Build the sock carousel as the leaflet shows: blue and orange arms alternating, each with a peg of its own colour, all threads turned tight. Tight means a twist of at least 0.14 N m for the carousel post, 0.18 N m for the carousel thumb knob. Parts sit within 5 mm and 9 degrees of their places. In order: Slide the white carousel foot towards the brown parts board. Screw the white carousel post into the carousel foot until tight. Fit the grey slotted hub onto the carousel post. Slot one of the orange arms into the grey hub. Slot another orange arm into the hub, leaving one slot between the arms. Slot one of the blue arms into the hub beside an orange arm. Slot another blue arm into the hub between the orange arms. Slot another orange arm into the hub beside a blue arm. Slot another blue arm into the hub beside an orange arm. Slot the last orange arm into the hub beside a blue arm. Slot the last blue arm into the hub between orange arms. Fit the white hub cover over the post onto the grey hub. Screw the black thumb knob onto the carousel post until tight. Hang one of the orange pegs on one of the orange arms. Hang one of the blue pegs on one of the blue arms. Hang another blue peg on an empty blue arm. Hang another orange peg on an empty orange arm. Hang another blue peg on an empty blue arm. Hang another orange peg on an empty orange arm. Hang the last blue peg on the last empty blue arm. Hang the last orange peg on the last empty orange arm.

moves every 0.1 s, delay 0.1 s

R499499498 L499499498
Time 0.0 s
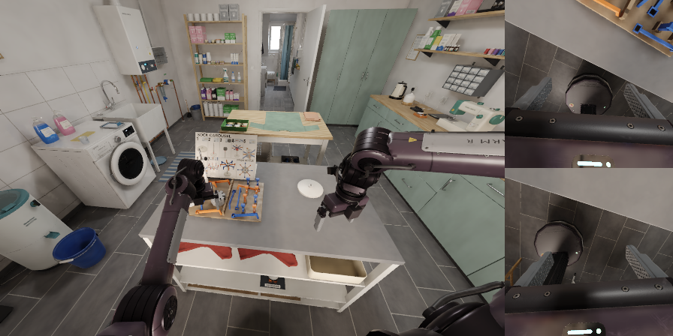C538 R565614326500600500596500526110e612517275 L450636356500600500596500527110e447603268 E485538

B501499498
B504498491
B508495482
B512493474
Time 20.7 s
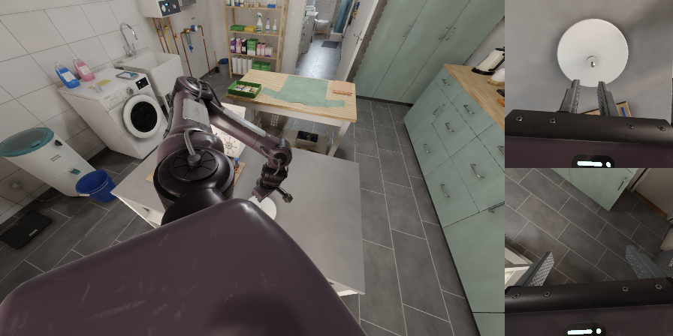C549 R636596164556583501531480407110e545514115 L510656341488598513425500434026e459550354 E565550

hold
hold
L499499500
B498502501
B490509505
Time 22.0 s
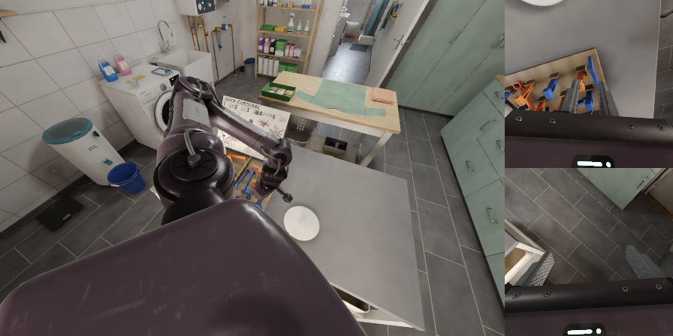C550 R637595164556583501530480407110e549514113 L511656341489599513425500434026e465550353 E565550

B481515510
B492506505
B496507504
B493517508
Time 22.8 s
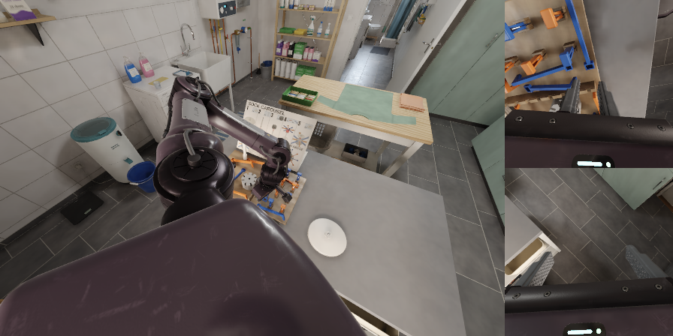C549 R634596165556583501531481407110e544514114 L509656343488598513425499434026e459550354 E565550

B477550522
B480544519
B485533514
B491521509
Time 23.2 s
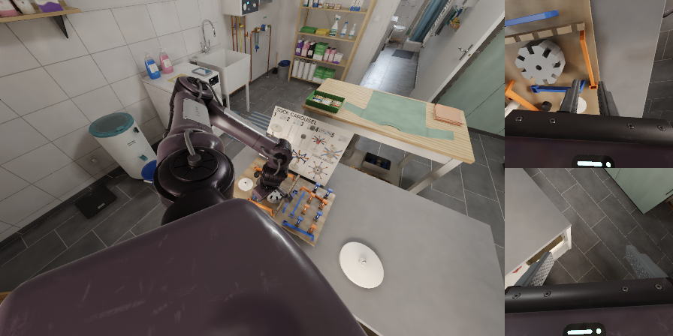C550 R637595163556583500530480407110e548514111 L511657340488599512425500434026e463550351 E565550

B496508504
hold
hold
hold
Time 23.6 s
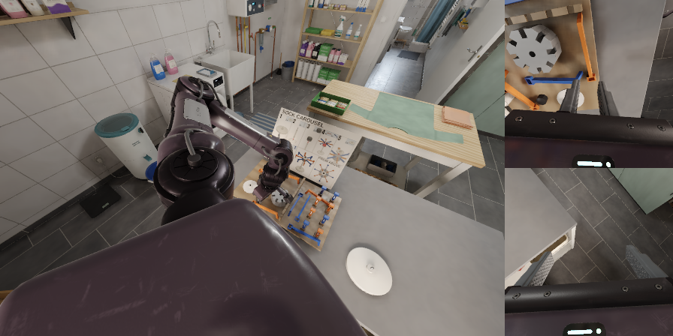C550 R637596163556583501531480407110e546514114 L511656341488598513425500434026e460550354 E565550

hold
hold
hold
hold
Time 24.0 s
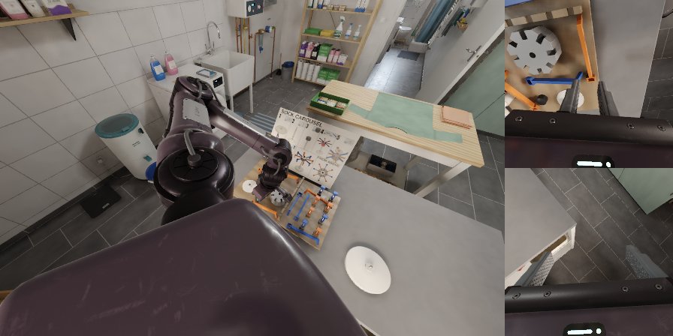C549 R636596164556583501531480407110e545514115 L510656341488598513425500434026e459550354 E565550

hold
hold
E497500
E481503
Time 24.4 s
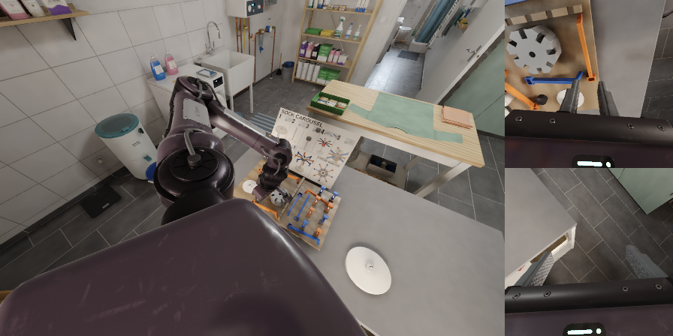C549 R636596164556583501531480407110e545514115 L510656341488598513425499434026e459550354 E565550

E453508
E419514
E393519
E381521
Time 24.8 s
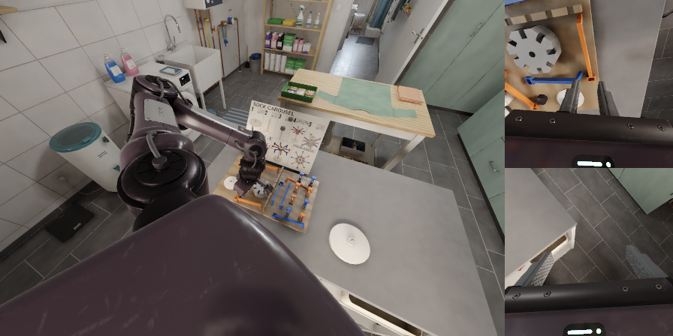C552 R649595207553583517556480420110e577513134 L478655341485598509447500415026e425549338 E548553

E387520
E410516
E444509
hold
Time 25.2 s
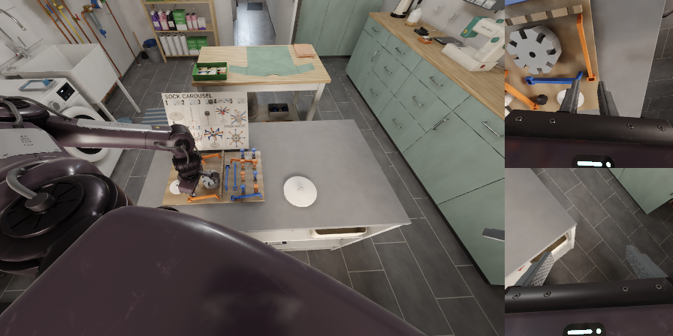C557 R645593272542583537584480450110e609511175 L434654323482598502487500401026e387548299 E524557

hold
hold
hold
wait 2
L499494506500500500504
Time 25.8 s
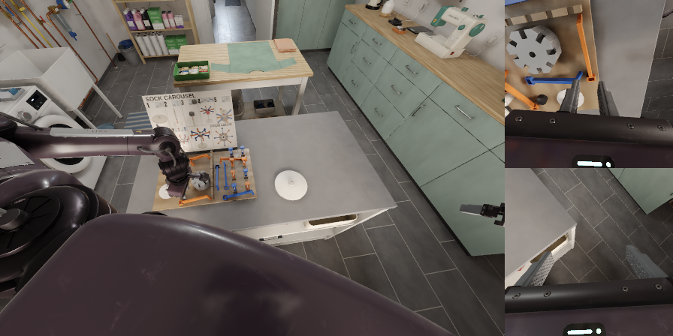C557 R644593277540583539586480453110e611511179 L431654321482598501490500400026e385548295 E522557

L498486516500500499500
L496475530500499498500
L494467541500498497500
L494464547500498497500
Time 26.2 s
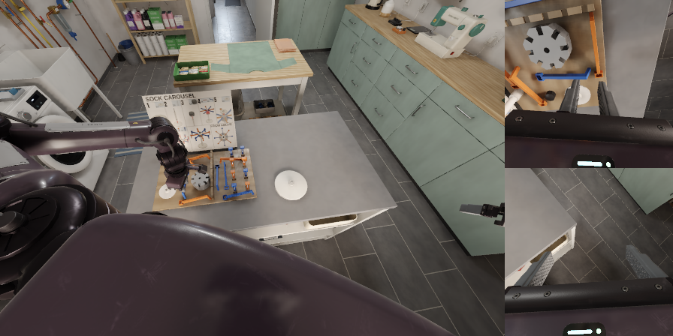C557 R644593277540583539586480453110e611511180 L430646331485599501491500400030e384546295 E522557

L493463549500498497500
L492466546500498496500
Re501501500 L492470542500498496500e509490514
L490470542500498496500e513484517
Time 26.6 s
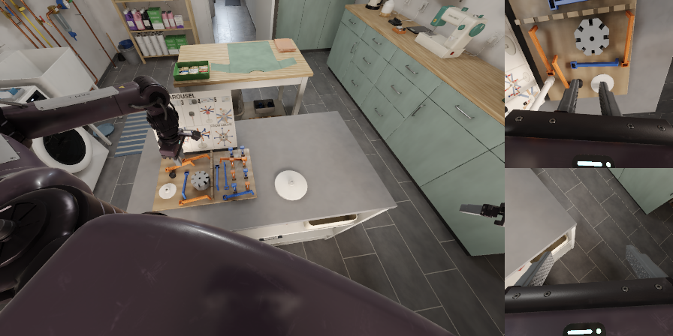C557 R644593277540583539586480453110e611511179 L427632350490599500494500400030e386544298 E522557

Re502499502 L486467547501498496500e517479520
L480469548500498497500e520479522
L473471546500498497500e521481520
L468478535500498497500e517484514
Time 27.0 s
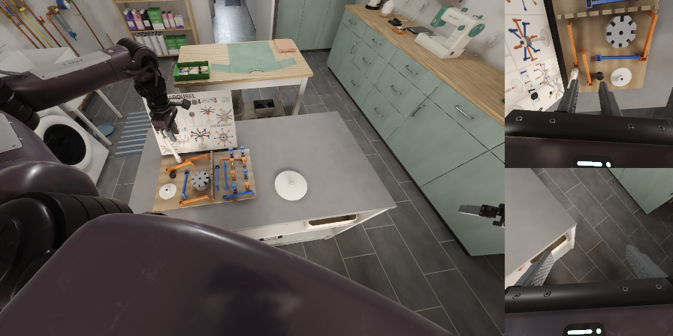C557 R644594277540583539586480453110e611511179 L421619371496600500497499400030e393537306 E522557

L462486520501498498500e509491507
L466493506501499499500e501497500
L476497497e498500498
L487499495e498500498
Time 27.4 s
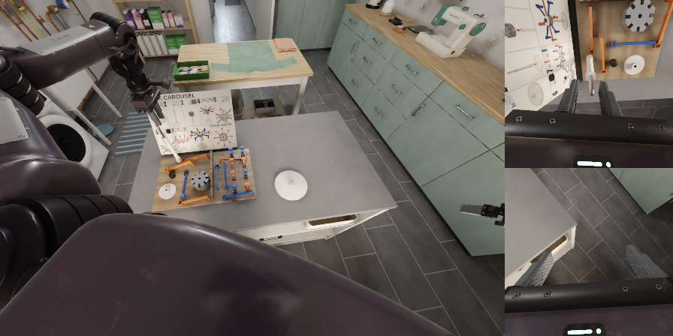C557 R644593277540583539586480453110e611511179 L406612381500600500499500400030e397532309 E522557

L496500497
L500500498500500500500
hold
hold
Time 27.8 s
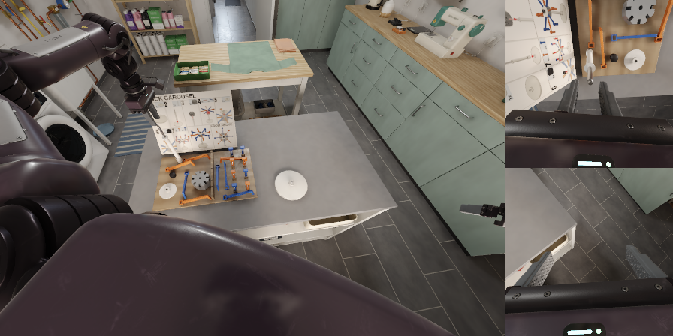C557 R644593277540583539586480453110e611511179 L403612380500600500499500400030e396532308 E522557

L500499498
hold
L499499497
hold
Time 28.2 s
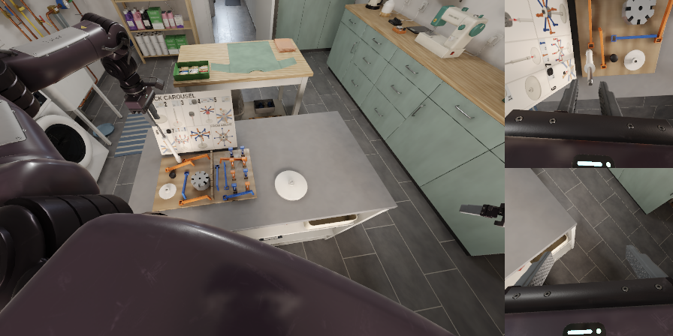C557 R644593277540583539586480453110e611511179 L403612380500600500499500400030e396532308 E522557

hold
hold
L500507498
L500517498
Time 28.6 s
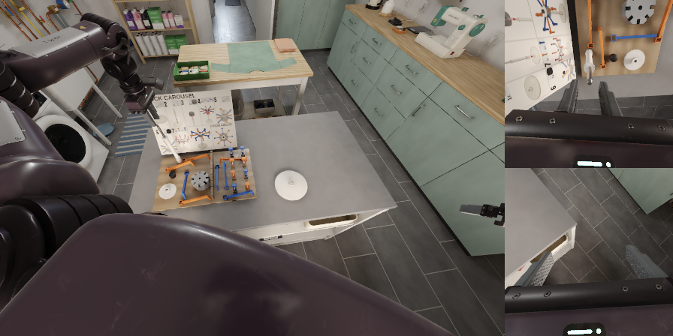C557 R644593277540583539586480453110e611511179 L403613380500600500499500400030e395533308 E522557

L499527498
L500532498
L500531498
L500526499
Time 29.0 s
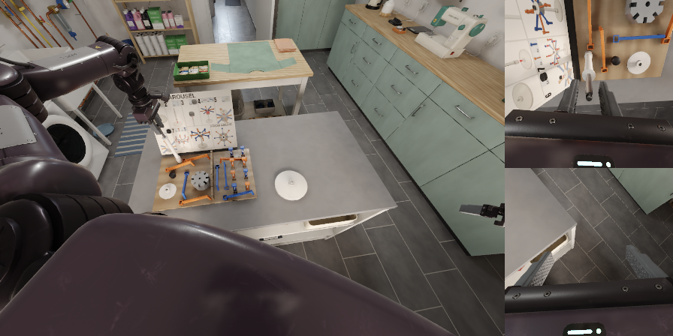C557 R644593277540583539586480453110e611511179 L403625380500600499499499400030e396536309 E522557

L500517499
L500508498
L500502498
L500500498
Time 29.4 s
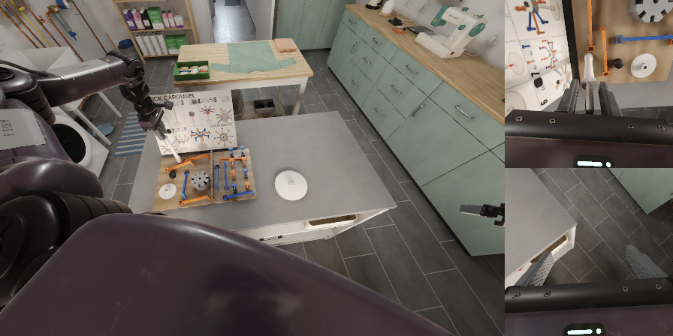C557 R644593277540583539586480453110e611511179 L402632379500600500499500400030e396538310 E522557

hold
L500499499501500500470
hold
L500500499500500500500
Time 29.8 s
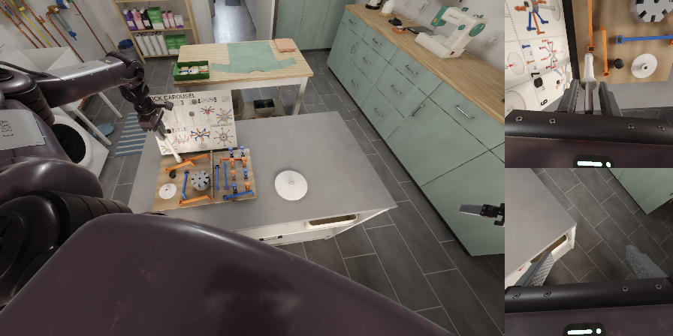C557 R644593277540583539586480453110e611511179 L402632380500600500499500400030e396538309 E522557

hold
hold
hold
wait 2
L500488498
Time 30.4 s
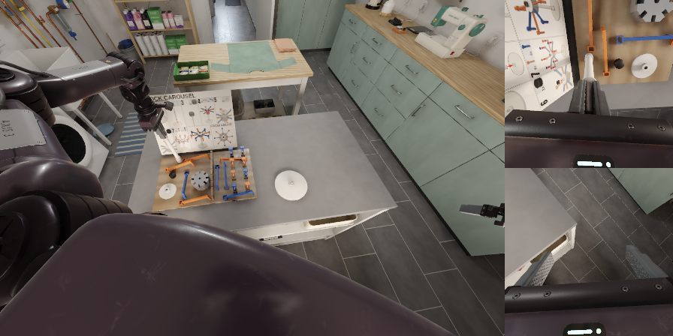C557 R644593277540583539586480453110e611511179 L402632380500600500499500400010e396539309 E522557

L501477498
L501466499e501487499
L502461499
L508465499500499500500
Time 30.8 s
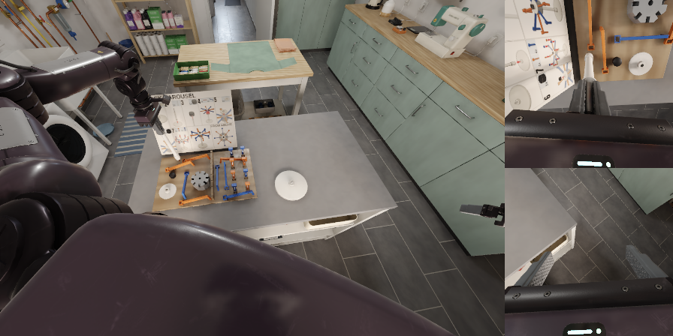C557 R644593277540583539586480453110e611511179 L402624380500600500499500400010e395535308 E522557

L517476500500497500500
L536484504500494501500
L554489506500491501500
L564492506500489500500
